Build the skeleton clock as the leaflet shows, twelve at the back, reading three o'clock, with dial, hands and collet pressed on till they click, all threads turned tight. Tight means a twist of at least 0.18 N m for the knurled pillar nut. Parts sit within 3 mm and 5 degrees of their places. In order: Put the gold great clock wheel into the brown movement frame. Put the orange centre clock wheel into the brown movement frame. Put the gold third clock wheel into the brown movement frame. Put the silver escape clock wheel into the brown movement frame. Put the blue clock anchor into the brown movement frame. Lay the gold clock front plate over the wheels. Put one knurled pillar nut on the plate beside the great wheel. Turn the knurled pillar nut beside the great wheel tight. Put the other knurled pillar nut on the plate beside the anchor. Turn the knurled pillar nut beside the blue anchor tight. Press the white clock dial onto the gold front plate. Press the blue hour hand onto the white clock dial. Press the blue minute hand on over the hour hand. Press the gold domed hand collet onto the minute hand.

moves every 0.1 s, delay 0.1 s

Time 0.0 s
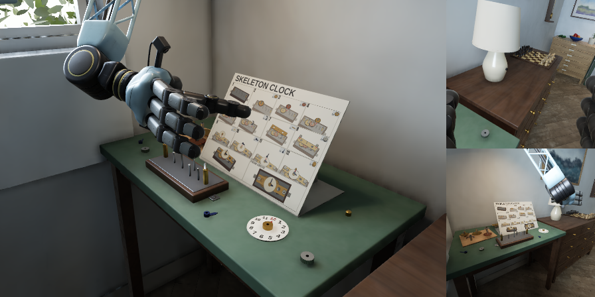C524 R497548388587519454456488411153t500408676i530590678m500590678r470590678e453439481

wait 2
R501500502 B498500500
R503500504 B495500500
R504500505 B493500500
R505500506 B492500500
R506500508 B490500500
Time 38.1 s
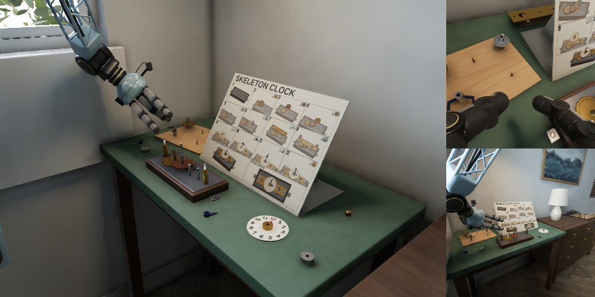C524 R452593532571569512524492403029t500473676i530624657m500525677r470624657e402466440

R513506543501481500500
R515507544502481500500
R515508545502480500500
R517510546502481500500
R518513546502482501500
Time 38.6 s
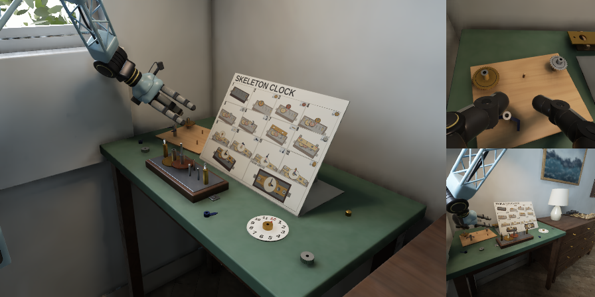C524 R458596557563569537556493417029t500473676i530624657m500525677r470624657e410474445

R517514542502484501500e521524511
R514514533502487500500e519522510
R510512521502492500500
R505506509
R502501502501499500500
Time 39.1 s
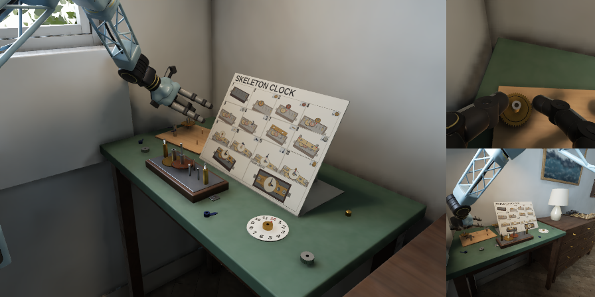C524 R465603575553568550572494431029t500473676i530624657m500525677r470624657e417484450

hold
hold
hold
hold
R501500499
hold
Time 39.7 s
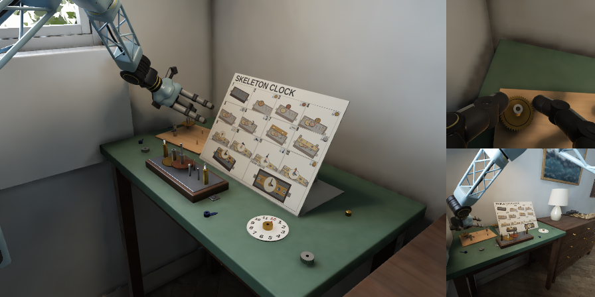C524 R465603575553568551573495431029t500473676i530624657m500525677r470624657e417484450

hold
hold
R499507500
R499513499
R499514500500500501500
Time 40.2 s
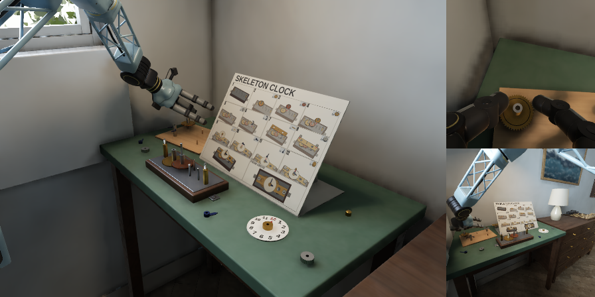C524 R465606575553568551573495431029t500473676i530624657m500525677r470624657e417485451

R499510500
R499508500
R499508500
R500505500
hold
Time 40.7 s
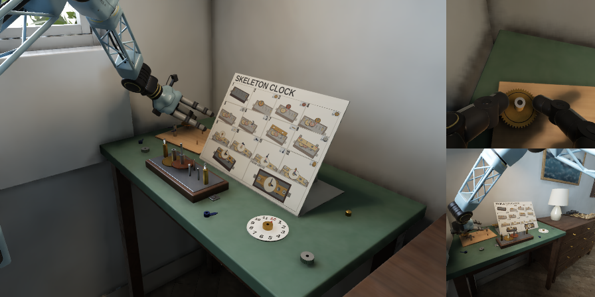C524 R465611575552568551573495431029t500473676i530624657m500525677r470624657e417488452

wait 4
R499499500
hold
hold
hold
Rt500502500
Rt500506500m500496501
hold
Rt500506500m500496500
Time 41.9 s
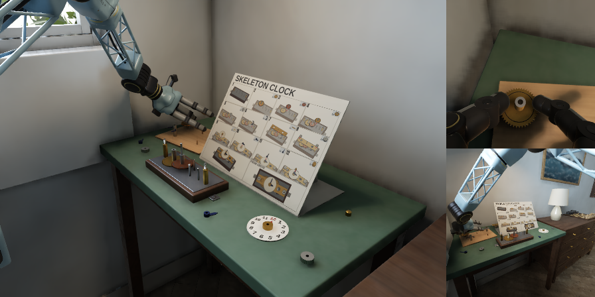C524 R464610575552568551573495431025t500476676i530624657m500524678r470624657e417488452

Rt500506500m500494500
Rt500506500m500494500
Rt500506500m500495500
Rt500506500m500494500
Rt500503499i500499501m500495498r500499501
